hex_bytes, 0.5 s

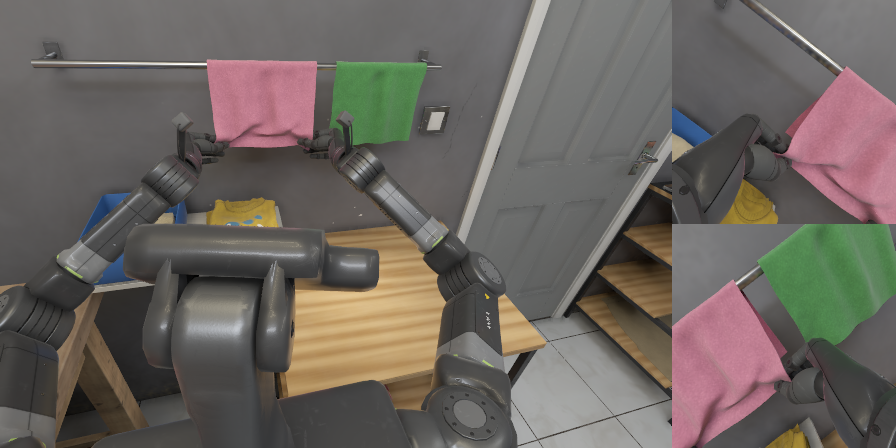R -58 330 807, -87 23 43, 42 -13 90, 0, tips 16 41 125, 23 50 126, 3 46 124, -13 47 122, -28 49 109. L -243 327 759, 56 23 80, 79 13 -60, 0, tips 12 -42 124, 22 -49 125, 4 -49 125, -13 -47 122, -28 -49 109. Base. Camera 731, 4 58 81, 100 -6 0

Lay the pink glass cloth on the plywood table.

9715B659483E73F88EFED800800800800800800800800800800800800800800800951A445967B9734777FFF800800800800800800800800800800800800800800800800800800
